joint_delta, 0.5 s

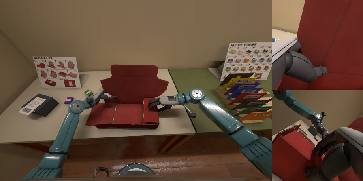R joints 31 39 -35 92 110 -63 -76, 430 -110 79, 2 53 -85, 3 85 53, 45, tips 15 17 124, 21 77 126, 5 77 126. L joints 12 14 -3 97 65 -48 17, 522 131 84, 13 -88 -45, -99 -12 -6, 0, tips 20 -42 122, 21 -53 126, 4 -53 125. Torso joints 331. Base. Head 0 48. Camera 137 -1 565, 67 0 -74, 0 -100 0

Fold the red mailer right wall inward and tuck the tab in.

R539509446519439520564496t501503501i500500500m499499499 L497499496484495499493500t501469482i497528485m501512493 B500500500 E499500
